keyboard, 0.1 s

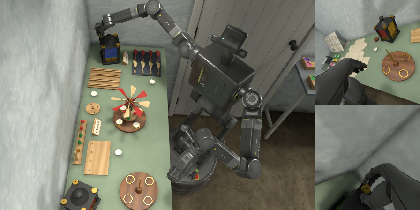R -258 1343 1506, 0 100 0, -56 0 83, 21, tips 14 29 124, 24 65 125, 6 65 126, -9 39 58, -22 40 52. L 223 1235 513, 0 100 0, 74 0 67, 96, tips 15 12 123, 21 -106 124, 4 -106 125, -13 -107 122, -28 -104 102. Base. Camera 1521, 8 81 57, 99 -10 0

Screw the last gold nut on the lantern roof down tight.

R> d1 w1 q8 z4 middle 0 2 0 L> d1
